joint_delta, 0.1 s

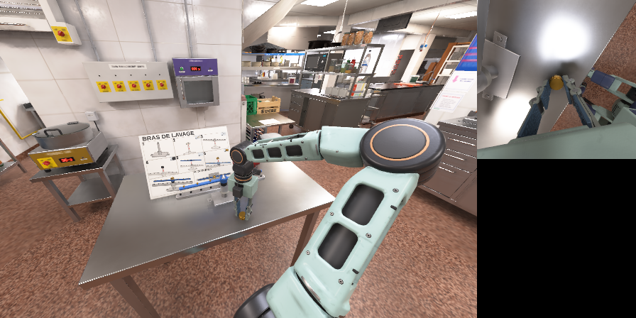R joints 92 44 89 122 -49 68 -100, 369 -161 26, -1 0 -100, -87 -50 1, 31. Torso joints 242. Base. Camera -3 88 552, 73 -45 -51, -52 -85 0

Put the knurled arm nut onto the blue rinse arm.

R503498505498504504498469
